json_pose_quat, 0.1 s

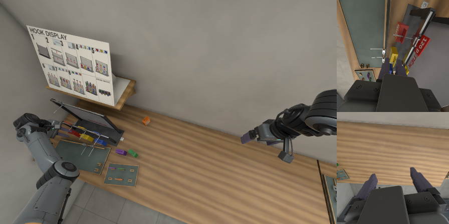R 391 -348 428, 0 0 -100, 0 -100 0, 94. L 438 649 185, 8 -19 -98, 98 -17 11, 20. Head 4 62. Camera 224 4 947, 47 3 -88, 7 -100 0
{"right": {"position": [0.391, -0.348, 0.428], "rotation": [0.000, 1.000, 0.000, 0.000], "gripper": 0.094}, "left": {"position": [0.438, 0.649, 0.185], "rotation": [0.101, 0.765, 0.636, -0.031], "gripper": 0.020}, "head": [0.068, 1.081]}

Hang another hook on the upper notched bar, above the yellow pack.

{"right": {"rotation": [0.000, 1.000, -0.001, 0.000]}, "left": {"position": [0.417, 0.639, 0.133], "rotation": [0.102, 0.757, 0.643, -0.051]}}
